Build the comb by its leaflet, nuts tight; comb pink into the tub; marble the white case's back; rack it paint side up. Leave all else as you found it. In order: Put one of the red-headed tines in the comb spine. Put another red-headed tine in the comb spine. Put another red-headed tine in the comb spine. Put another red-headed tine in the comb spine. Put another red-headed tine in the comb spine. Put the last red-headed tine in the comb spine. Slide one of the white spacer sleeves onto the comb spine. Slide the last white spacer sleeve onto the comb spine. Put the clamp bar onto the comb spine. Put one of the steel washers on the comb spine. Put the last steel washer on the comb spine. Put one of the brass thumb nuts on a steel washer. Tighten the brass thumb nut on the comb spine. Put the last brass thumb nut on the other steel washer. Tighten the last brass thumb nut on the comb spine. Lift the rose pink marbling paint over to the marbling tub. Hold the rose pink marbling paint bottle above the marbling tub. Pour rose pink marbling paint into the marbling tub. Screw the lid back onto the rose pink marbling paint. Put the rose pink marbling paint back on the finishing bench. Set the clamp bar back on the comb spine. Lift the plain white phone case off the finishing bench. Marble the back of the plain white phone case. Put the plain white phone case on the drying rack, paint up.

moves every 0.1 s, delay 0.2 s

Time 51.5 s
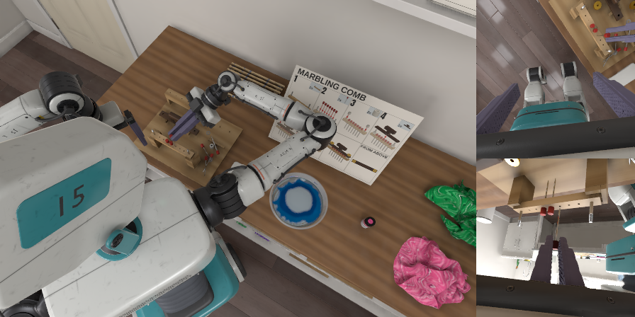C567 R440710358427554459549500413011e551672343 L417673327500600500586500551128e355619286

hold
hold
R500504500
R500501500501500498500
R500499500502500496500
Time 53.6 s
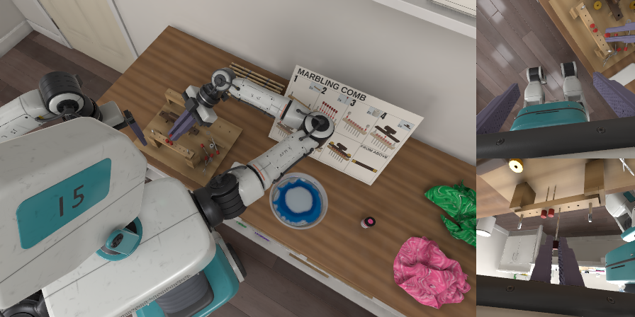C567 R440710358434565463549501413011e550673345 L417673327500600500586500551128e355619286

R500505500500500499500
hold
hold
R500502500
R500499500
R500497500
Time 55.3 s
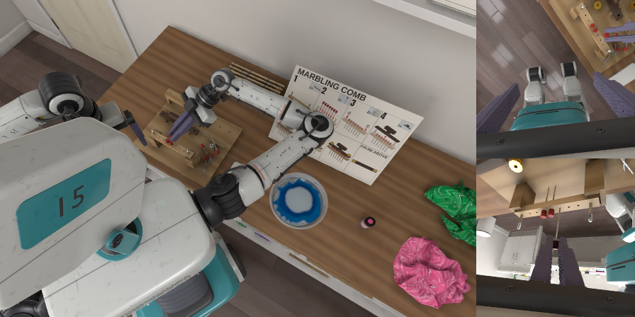C567 R440710358433565463549501413011e549673345 L417673326500600500586500551128e355619286

R502497502
R503500501
R502504501
R501505500
R500505500
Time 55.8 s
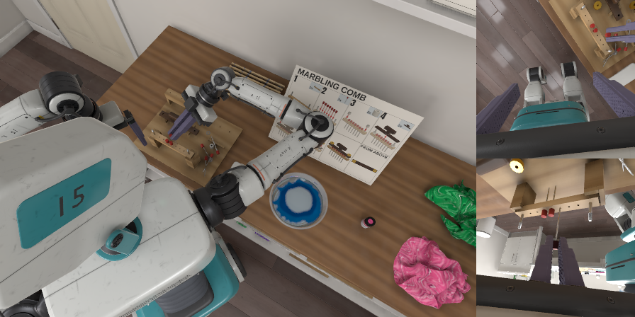C567 R441709358434566463549501413011e549673345 L417673327500600500586500551128e355619286

hold
hold
R500502501
R500499501
R501497501
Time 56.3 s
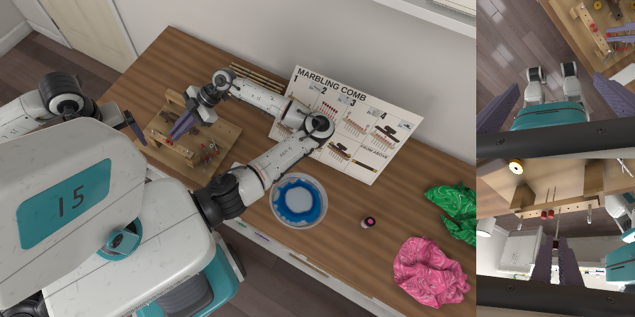C567 R441710358433565463549501413011e550673345 L417673326500600500586500551128e355619286

hold
R501500500
R501504500
R501505500
R500504500
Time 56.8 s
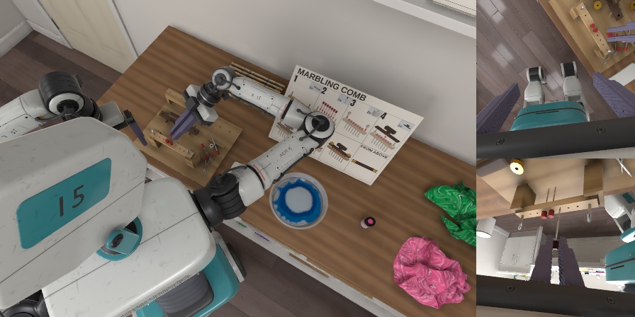C567 R441710359434565463549501413011e550673345 L417673327500600500586500551128e355619286

R500505501
hold
hold
R500502500
R499499500
R498497499
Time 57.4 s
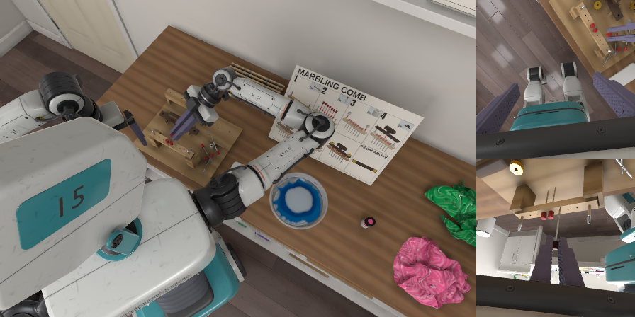C567 R441710359434565463549501413011e550673345 L417673326500600500586500551128e355619286

R496497497
R496500497
R496503498
R498505499
R500505500
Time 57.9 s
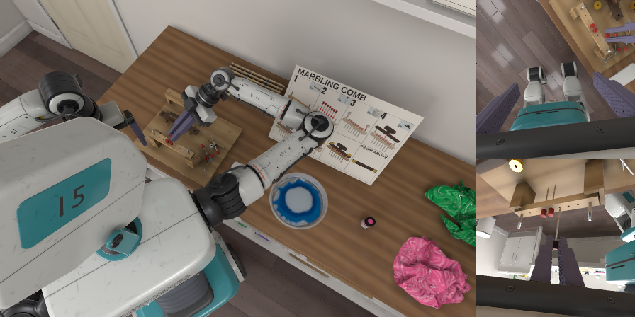C567 R440709358434566463549501413011e549673345 L417673327500600500586500551128e355619286

R501505500
hold
hold
R500502500
R501499500
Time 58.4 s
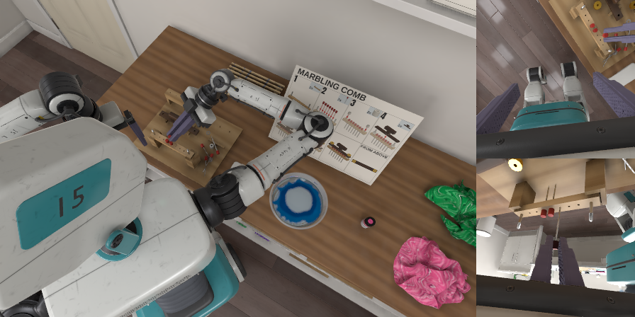C567 R439710358433565463549501413011e549673345 L417673326500600500586500551128e355619286

R502497500
R503497501
R503500501
R502504500
R501505500
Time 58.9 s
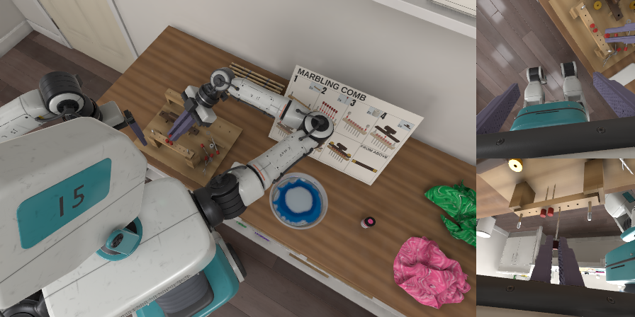C567 R440709358434566463549501413011e549673345 L417673327500600500586500551128e355619286

R500505500
hold
hold
R500502500
R500499501
R500497501
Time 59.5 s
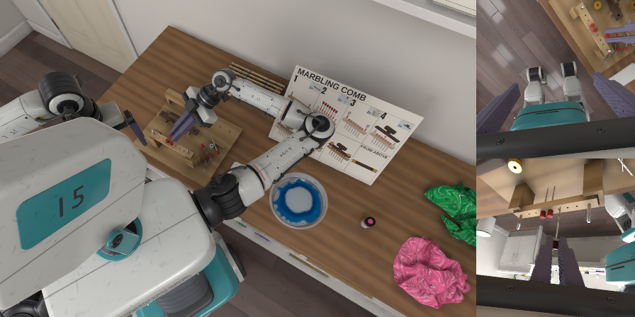C567 R441710358433565463549501413011e550673344 L417673326500600500586500551128e355619286

R499497502
R498500502
R499504502
R500505501
R500505500
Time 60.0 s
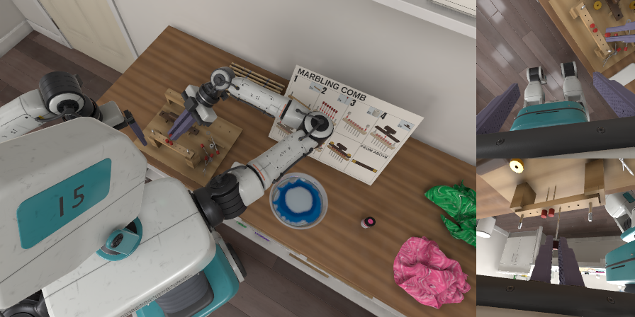C567 R440710359434565463549501413011e549674345 L417673327500600500586500551128e355619286

hold
hold
R500502500
R501499500
R503497501
R504497501
